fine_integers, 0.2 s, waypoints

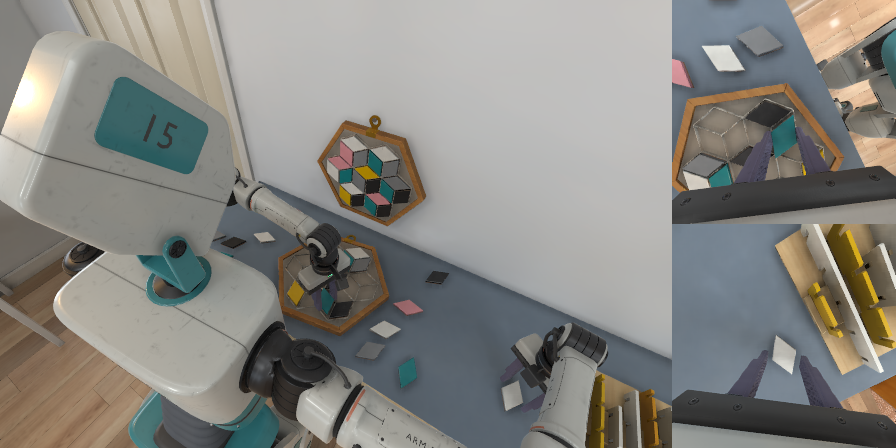R 315 -641 38, -1 0 -100, -69 -73 1, 58. L 320 -132 51, 0 0 -100, -90 44 0, 43. Base. Camera -75 -358 834, 62 31 -72, 45 -89 0
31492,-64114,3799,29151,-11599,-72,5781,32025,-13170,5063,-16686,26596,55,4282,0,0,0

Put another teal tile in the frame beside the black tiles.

31547,-64050,2249,29116,-11699,-55,5781,31964,-13302,4204,-16689,26594,48,3334,-5,-1,0
